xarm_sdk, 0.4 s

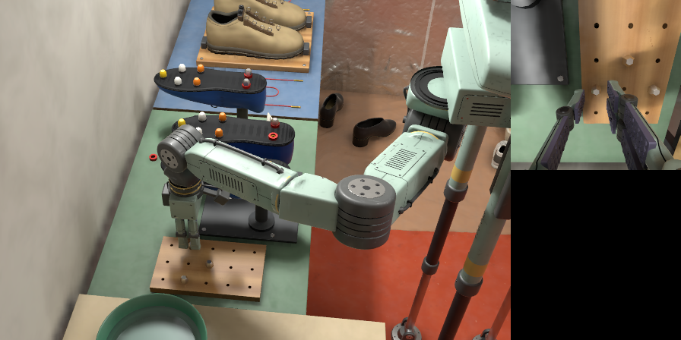R 706 170 818, 0 0 -100, -1 100 0, 30. Base. Camera 467 1027 1869, 9 -71 -70, -99 -12 0
arm.set_servo_cartesian([706.1, 169.7, 817.9, 180.0, 0.0, -179.3])
arm.set_gripper_position(215)
base.move(0.0, 0.0, 0.0)

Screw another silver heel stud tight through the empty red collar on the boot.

arm.set_servo_cartesian([706.0, 170.9, 801.9, 180.0, 0.0, -179.3])
base.move(-0.1, 0.1, 0.0)
